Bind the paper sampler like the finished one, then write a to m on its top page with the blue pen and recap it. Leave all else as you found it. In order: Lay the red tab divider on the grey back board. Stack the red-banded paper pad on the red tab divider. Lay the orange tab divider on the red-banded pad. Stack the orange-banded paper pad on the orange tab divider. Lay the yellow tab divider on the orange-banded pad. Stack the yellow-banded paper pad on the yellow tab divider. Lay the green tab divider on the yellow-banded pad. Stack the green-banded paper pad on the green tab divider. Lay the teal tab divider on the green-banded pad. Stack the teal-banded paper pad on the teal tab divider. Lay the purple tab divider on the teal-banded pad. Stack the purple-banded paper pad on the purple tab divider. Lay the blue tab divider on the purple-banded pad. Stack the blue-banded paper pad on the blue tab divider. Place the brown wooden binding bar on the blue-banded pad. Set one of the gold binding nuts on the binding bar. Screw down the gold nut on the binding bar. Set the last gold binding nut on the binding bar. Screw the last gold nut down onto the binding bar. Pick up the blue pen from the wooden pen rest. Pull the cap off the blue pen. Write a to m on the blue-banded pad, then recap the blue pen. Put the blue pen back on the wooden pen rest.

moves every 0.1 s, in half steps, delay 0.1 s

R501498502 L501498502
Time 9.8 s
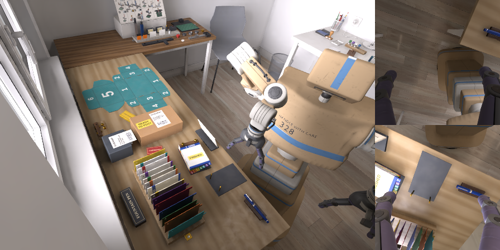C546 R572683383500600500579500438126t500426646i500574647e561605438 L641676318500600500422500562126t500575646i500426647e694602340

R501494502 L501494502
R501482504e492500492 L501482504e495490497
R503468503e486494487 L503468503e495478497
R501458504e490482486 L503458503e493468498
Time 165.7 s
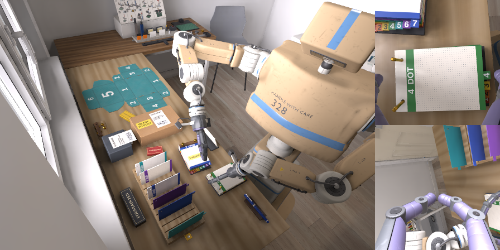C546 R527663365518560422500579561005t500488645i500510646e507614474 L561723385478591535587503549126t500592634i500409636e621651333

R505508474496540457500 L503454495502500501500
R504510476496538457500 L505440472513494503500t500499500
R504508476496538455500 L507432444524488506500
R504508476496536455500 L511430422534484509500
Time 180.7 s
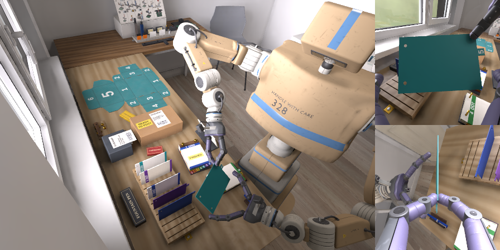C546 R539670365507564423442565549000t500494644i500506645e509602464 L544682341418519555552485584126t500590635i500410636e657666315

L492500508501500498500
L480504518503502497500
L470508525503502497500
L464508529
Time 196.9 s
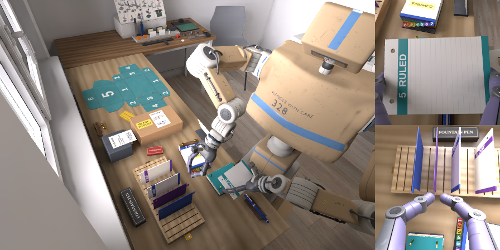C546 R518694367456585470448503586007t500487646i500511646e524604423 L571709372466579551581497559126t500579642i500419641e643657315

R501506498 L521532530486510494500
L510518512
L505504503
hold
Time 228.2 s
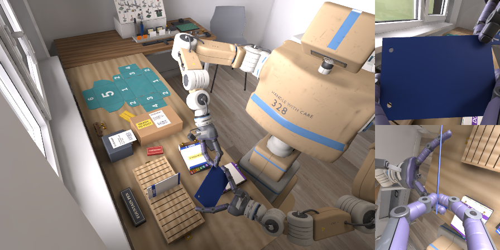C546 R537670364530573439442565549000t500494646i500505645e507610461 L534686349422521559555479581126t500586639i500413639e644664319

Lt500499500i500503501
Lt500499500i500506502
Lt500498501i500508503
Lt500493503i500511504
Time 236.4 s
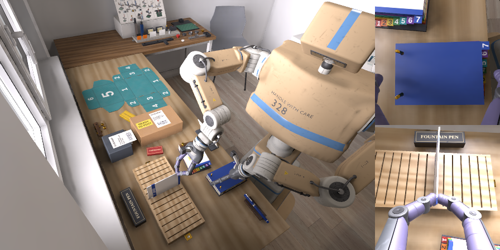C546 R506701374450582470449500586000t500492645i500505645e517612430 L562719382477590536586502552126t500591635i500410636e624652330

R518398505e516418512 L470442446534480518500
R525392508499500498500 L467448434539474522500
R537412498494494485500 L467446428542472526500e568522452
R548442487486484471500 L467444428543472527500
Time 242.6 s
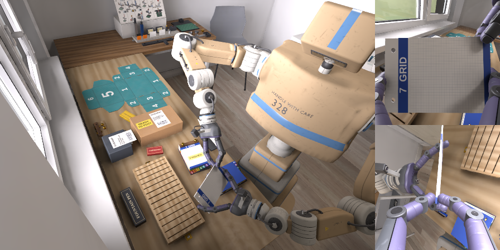C546 R538670364521570431442565548003t500489646i500508646e507611464 L535685348420523556553480583126t500580642i500419641e646665319

Rt500498500i500505501
Lt500469508i500548509
hold
R501496502
R500490508
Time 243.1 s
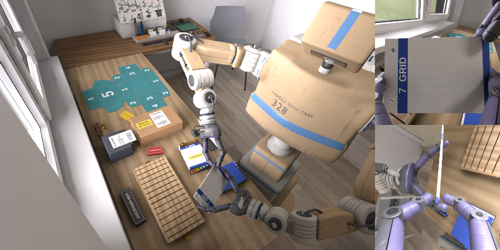C546 R538670364521570431442565548014t500485646i500515647e507611464 L535685348421522556553480583126t500579643i500419641e646665319

R495484518t500494500i500507500 L505498503499502498500
R475484536505504505500t500482500i500518500 L517508516492508494500
R450488553509508510500t500471500i500530500 L533520530482514486500
R423504565514512515500t500464500i500537500e505484548 L553532548469522479500i500549509e498476480
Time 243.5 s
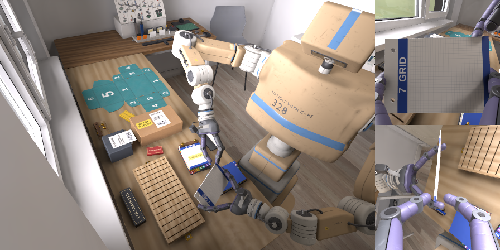C546 R535668368519571432441564550026t500478646i500520647e507610469 L537686350423526558555481582126t500579643i500419641e646664318

R400520574520516519500t500471500i500534500e506488544 L567542560461528473500e492468479
R392524580521520523500t500481500e507496540 L576550564459530472500
R391524584521520523500t500490500i500511499e508496537 L580550565457532473500
R392522588523520523500 L584550564458532474500
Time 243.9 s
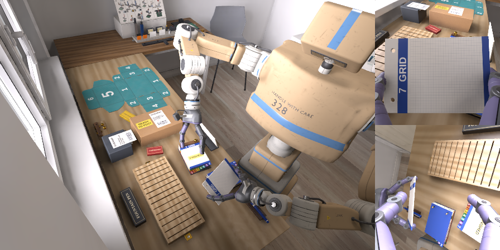C546 R514671384502580440440549564102t500441646i500559647e508608480 L550696362441553560567490574126t500579643i500419641e646659315

R394520590523520523500 L586548561459532478500
R397516591521522523500 L587546559461530480500
R396516597523522525500 L585546553462528482500
R403512598523522525500 L558540536476520488500
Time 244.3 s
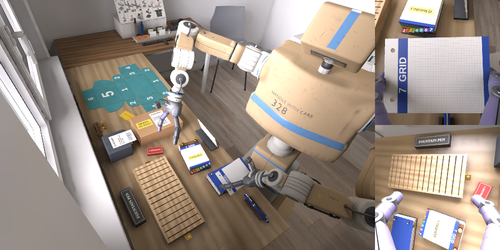C546 R490676404480587454445529578110t500436646i500563647e510609489 L569709375465579550581499558126t500579643i500419641e641656316

R405508599523522523500 L530534517490510494500
R409504604525522522500e507498517 L514520504497504497500
R412500608525522522500
R417496610525522524500
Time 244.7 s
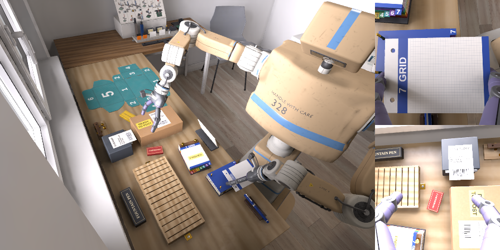C546 R468679426460588474455506589110t500436646i500563647e512610495 L577716380474587543586501550126t500579643i500419641e638658319

R418496616527524524500
R425490617529524521500
R433484616531524521500
R450484595526520518500
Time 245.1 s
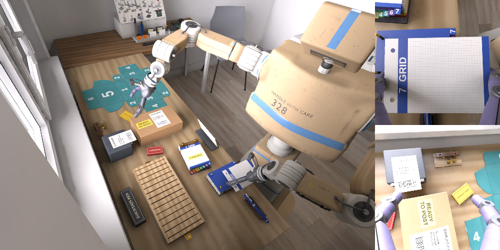C546 R449679452445583498472483594110t500436646i500563647e513612499 L577716380475587543586500550126t500579643i500419641e638658319

R464486570518514514500
R481490536511508509500 L502498501
R495494512
R502494501502500501500
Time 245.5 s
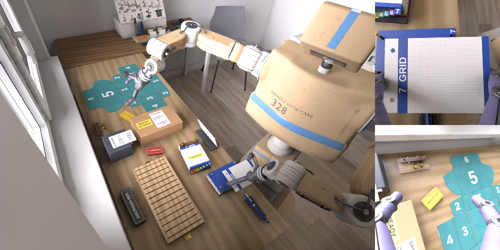C546 R440677468438577515484469594110t500436646i500563647e514613499 L577716380475587543586500550126t500579643i500419641e638658319

hold
R504496499 L501496502498500501500
L489496513494500500500
L475494523491498496500
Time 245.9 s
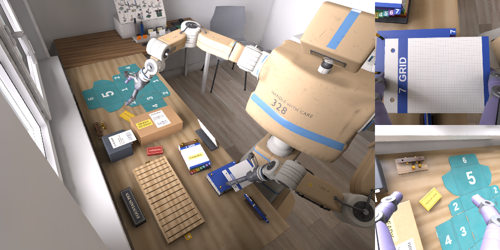C546 R440676468438577516484468593110t500436646i500563647e514613499 L577716380475587543586501550126t500579643i500419641e638658320

L461494523490496494500
L450498514491496496500
L451504501493498498500
L460506492
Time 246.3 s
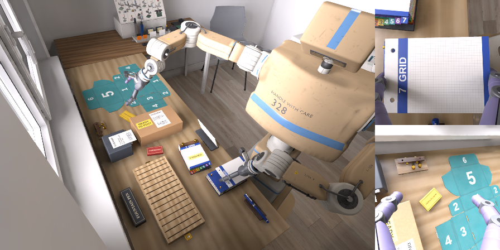C546 R440677468438577516484468593110t500436646i500563647e514613499 L569716384477590536585501552126t500579643i500419641e627654327

L477508492i500550509
L491510496
L499510498
L502508499
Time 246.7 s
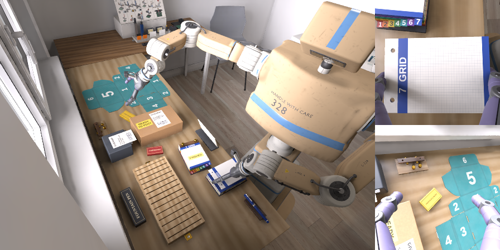C546 R440676468438577516484468593110t500436646i500563647e514613499 L562719383478591535585501552126t500579643i500419641e623652331

L502508499
L502508501
L504508501
L504508499
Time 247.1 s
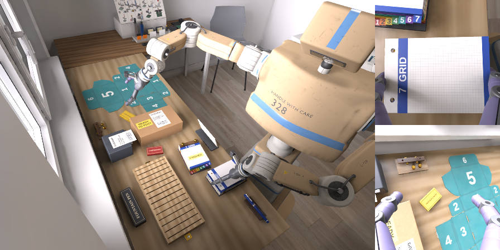C546 R440676468438577516484468593110t500436646i500563647e514613499 L562722383477591535585501552126t500579643i500419641e624654332

L502506499
hold
hold
hold
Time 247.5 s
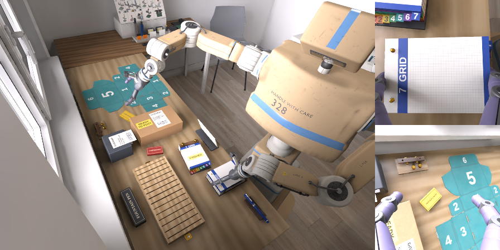C546 R440676468438577516484468593110t500436646i500563647e514613499 L562723383477591535585501552126t500579643i500419641e624654332

Lt500485505i500525508
L504496501498498501500t500501500i500500501
Lt500502499i500498499
Lt500503498i500496497
Lt500509493i500493495
Lt500510493i500491494
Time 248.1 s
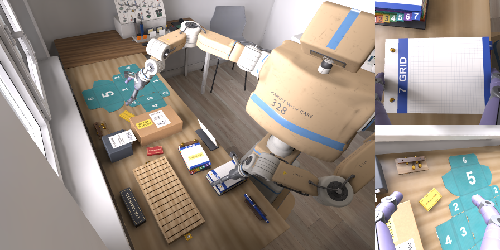C546 R440676468438577516484468593110t500436646i500563647e514613499 L562723383477591534585502553126t500583640i500415639e624654332

Lt500507496i500495497
L502494499t500502499i500499500
L502478499i500502501
L502460501t500499501e490474494
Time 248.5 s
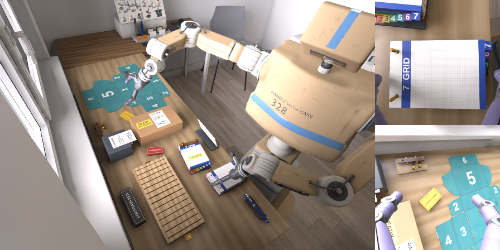C546 R440676468438577516484468593110t500436646i500563647e514613499 L562722383477591534585502553126t500591635i500409636e624653332

L504436501e485458490
L502420499e482440486
L502428499e484438486
L504448501e487448491
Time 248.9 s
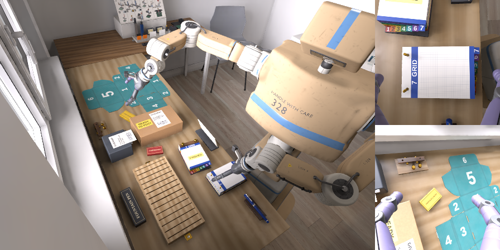C546 R440676468438577516484468593110t500436646i500563647e514613499 L562708383476591534585502553126t500590636i500411636e621642328

L504472501
hold
hold
hold
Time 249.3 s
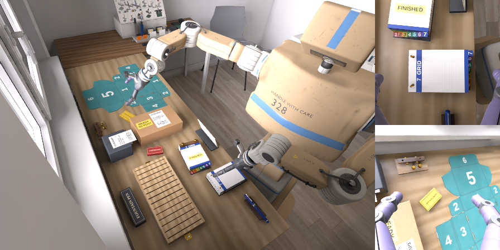C546 R440676468438577516484468593110t500436646i500563647e514613499 L562704383477591534585502553126t500590636i500410636e620639327

Li500500501
Lt500496503i500504503
Lt500490507i500510507
Lt500486509i500514509
Lt500488507i500512508
Li500508505
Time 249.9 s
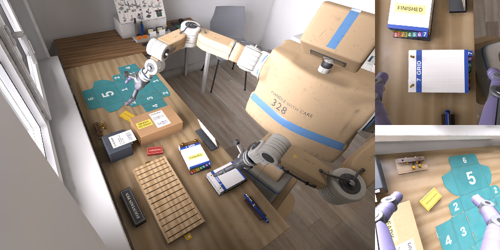C546 R440676468438577516484468593110t500436646i500563647e514613499 L562704383477591534585502553126t500582642i500418642e620639327

hold
hold
hold
hold
Rt500497500i500503500
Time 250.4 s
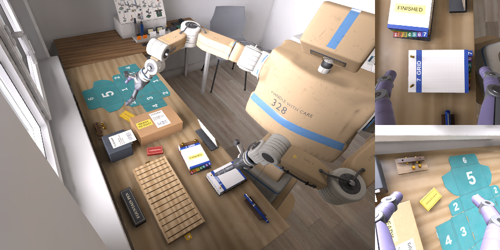C546 R440676468438577516484468593110t500436646i500563647e514613499 L562704383477591534585502553126t500575646i500426647e620639327

Rt500493500i500507500
Rt500492500i500510500
Rt500492500i500508500
hold
hold
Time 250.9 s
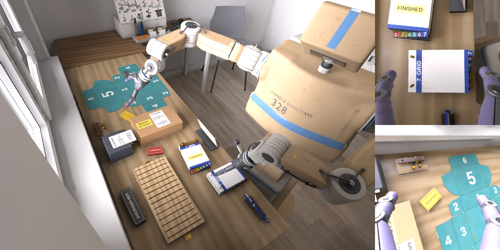C546 R440676468438577516484468593126t500427646i500573647e514613499 L562704383477591534585502553126t500575646i500426647e620639327

hold
hold
B499498503
B496494513
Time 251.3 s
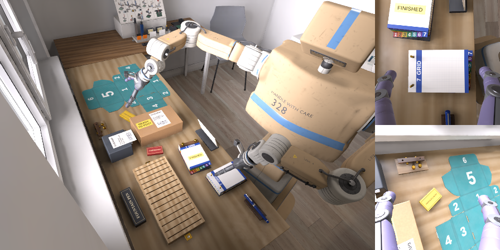C546 R440676468438577516484468593126t500425646i500574647e514613499 L562704383477591534585502553126t500575646i500426647e620639327

B491488528
B487482542
L502496501500500500500 B484476553
B481471563
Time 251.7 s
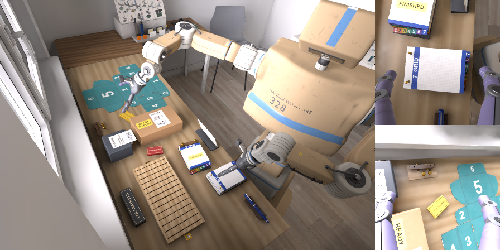C546 R435676456437577510475468591126t500425646i500574647e507613496 L565704384474591531579502561126t500575646i500426647e627639333

L502498501 B480469569
B479467572
L504498499 B479467572
B479468570
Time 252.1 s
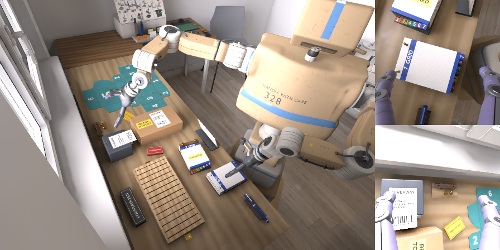C546 R428676429436577496456468584126t500425646i500574647e491613484 L571704386468591525565502576126t500575646i500426647e641639348

B482473561
B484476554
B488482542
B492488526
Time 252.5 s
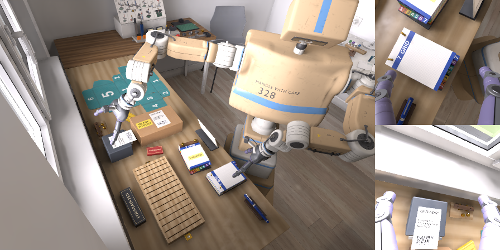C546 R427677405438577484441468574126t500425646i500574647e477613467 L575704389464591519549502587126t500575646i500426647e653639368

B496494513
hold
hold
hold
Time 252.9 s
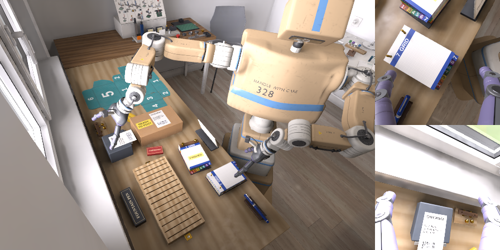C546 R428676401438577483440468573126t500425646i500574647e476613465 L576704389463591518547502588126t500575646i500426647e654639370

hold
hold
hold
hold
R491534505488510493500t500502500i500498500 L504504491510492520500t500491500i500510500
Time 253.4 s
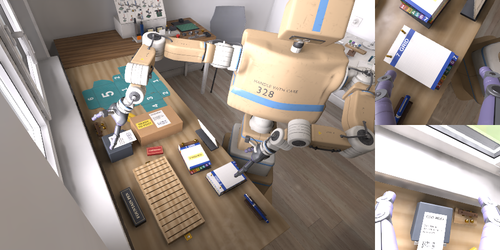C546 R428676402438577483440468573126t500425646i500574647e476613466 L576704389463591518547502588126t500575646i500426647e654639370

R475574509472520483500t500508503i500488504 L507510479520482540500t500488500i500512500
R461596515458526476500t500504500i500496500 L513512472523474554500t500488500i500511500
R449600527447526473500t500508502i500488503 L519510472523468560500t500492500i500510500
R436586553444518470500t500499498i500503498 L526506474518464557500t500493500i500511500
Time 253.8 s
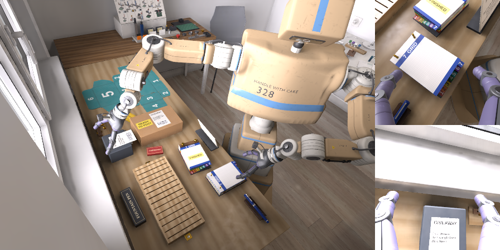C546 R421694403446580474449494586120t500431648i500567648e475621473 L577706385435573522533501594108t500562646i500438647e680658372

R430560578448508471500t500505501i500492502 L528500480513468548500t500495500i500511500
R436540599470504481500t500496498i500505498 L518498489508480529500t500494500i500511500
R447526606496504493500t500497499i500505498 Lt500494500i500511500
R448516612513504503500 Lt500493500i500511500
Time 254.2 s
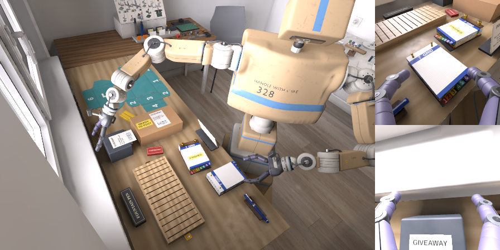C546 R409706417457579456457525587114t500433648i500563649e476625482 L580706381415551513515500599090t500556646i500449647e695668380

R449510616523500508500 Lt500492500i500511500
R467516613529492508500 Lt500492500i500511500
R484526600532486503500 Lt500492500i500512500
R499532563523488502500 Lt500492500i500512500
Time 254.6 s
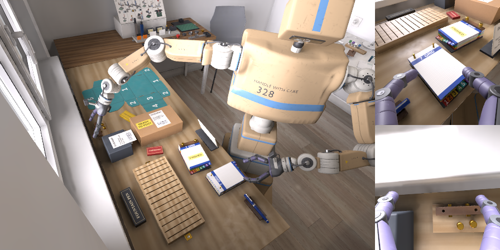C546 R398711441455583468455510589124t500429646i500570647e476626484 L580706381415550513515500599068t500546646i500462647e695669380

R505532526513494501500 L502498501t500492500i500512500
R507520509 Lt500489500i500511500
R504504501502498499500 Lt500488500i500506500
Lt500488500i500505500
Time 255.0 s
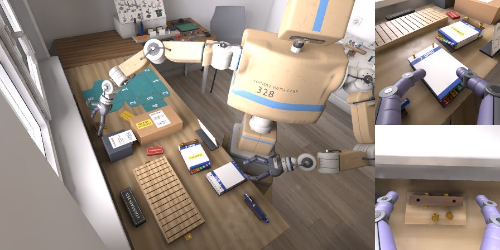C546 R398718450457587475450500587124t500429646i500570647e476627482 L580706381415550513515500599044t500536646i500475647e695669380

R504494501 Lt500491500i500502500
Lt500494498i500513496
Lt500495500i500501500
Lt500494498i500508497
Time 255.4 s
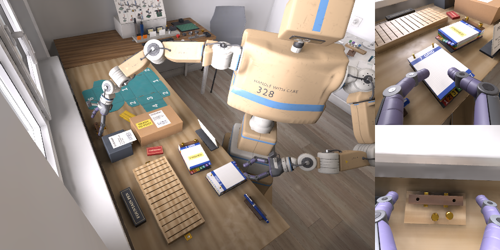C546 R398718450457587475449500586124t500429646i500570647e476627481 L580706381415550513515500599026t500524646i500481647e695669380

Lt500498501i500495501
hold
R504492499
Li500497501
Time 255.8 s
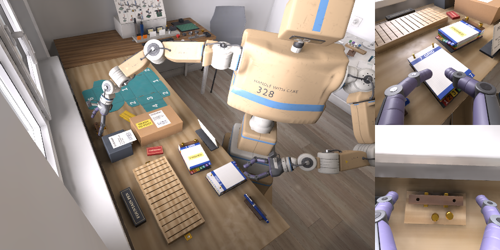C546 R398718450457587475449500586124t500429646i500570647e476627481 L580706381415550513515500599020t500520646i500483646e695669380

hold
hold
R505506503
R507518502
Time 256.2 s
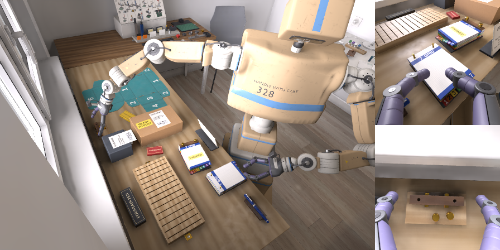C546 R398718450457587475450500586124t500429646i500570647e476627481 L580706381415550513515500599023t500520646i500480647e695669380

R508524500
R506524500
R504516501
R504508501
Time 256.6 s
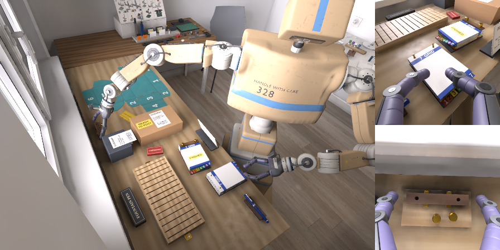C546 R399724450457587475449500586124t500429646i500570647e476630478 L580706381415550513515500599023t500520646i500480647e695669380

R504502501
Rt500506500i500494500
Rt500513500i500488500
Ri500488500
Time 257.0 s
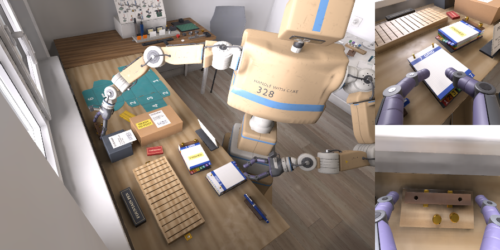C546 R399725450457587475449500586113t500435647i500564647e476631477 L580706381415550513515500599023t500520646i500480647e695669380

Rt500508500i500496500
Rt500501500
Rt500499501i500490501
Rt500506502i500477501
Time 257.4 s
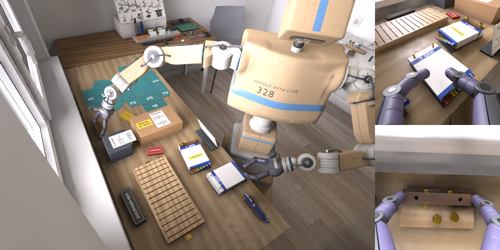C546 R399725450457587475450500586104t500441646i500561647e476631477 L580706381415550513515500599023t500520646i500480647e695669380

Rt500513502i500471500
Rt500516502i500477500
Rt500522501i500475499
R502492501t500521500i500476499
R502480501t500518500i500477499
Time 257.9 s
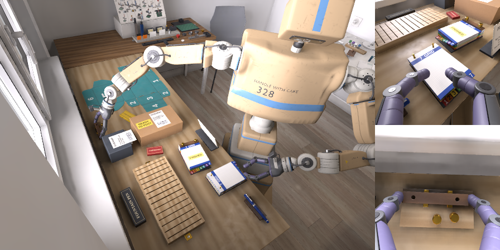C546 R399725450457587475450500586099t500439647i500555647e476631477 L580706381415550513515500599023t500520646i500480647e695669380

R502464501t500515501i500478500
R501444496498502501500t500512501i500480500
R498430484496504501500t500510501i500483500
R491426453490508501500t500509501i500485501
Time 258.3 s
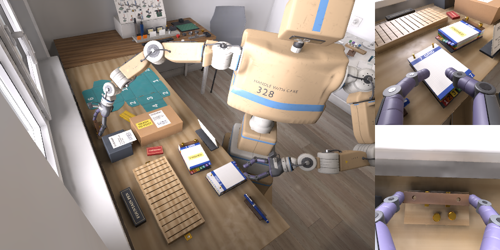C546 R399718449456586475450500587100t500440646i500556647e476627482 L580706381415550513515500599023t500520646i500480647e695669380

R488426418485510500500t500508501i500487501
R497436393487508497500t500507501i500489501
R516448377490506494500
R536464378495504489500t500507501i500490501
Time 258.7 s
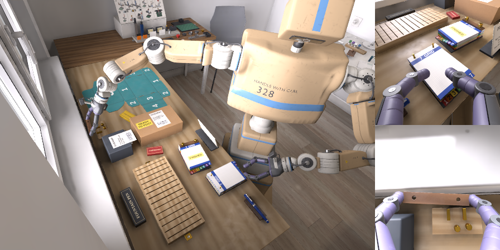C546 R397704433455584470455508589100t500439646i500556647e475625477 L580706381415550513515500599023t500520646i500480647e695669380

R554474379498502484500i500489501
R567478382497506482500t500509501e511498412
R577482387497510480500t500510501i500487501
R589490396497514476500i500486501
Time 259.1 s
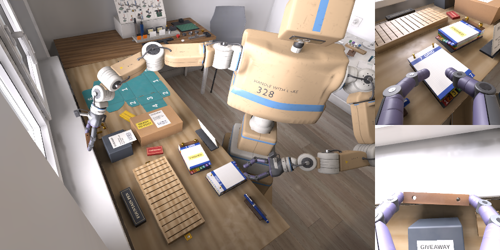C546 R409698403465588468461517590100t500439646i500556647e477622456 L580706381415550513515500599023t500520646i500480647e695669380

R597492402496520472500t500510501
R604498417497528468500
R614504425496534464500
R621512443499540459500 L502498501
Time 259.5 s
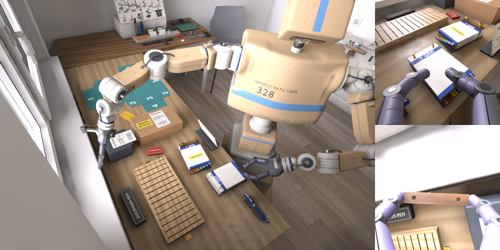C546 R427698384478593471478524595100t500440646i500556647e480622444 L580706381415550513515500599023t500520646i500480647e695669380

R628520460502546454500t500509501
R633526477504552449500
R630530497508552448500
R634532510514554444500e504520499
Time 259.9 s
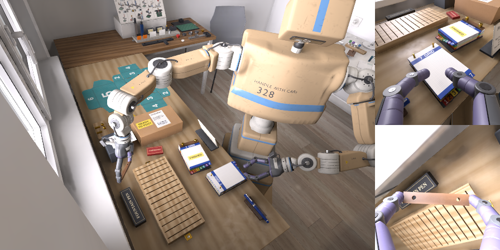C546 R454702374500597475520524595100t500440646i500556647e485624435 L580706381415550513515500599023t500520646i500480647e695669380

R632530519518554447500e496512509
R627524523527558457500e497504503
R614516520535560468500e506504490
R605510512542564478500e517498470
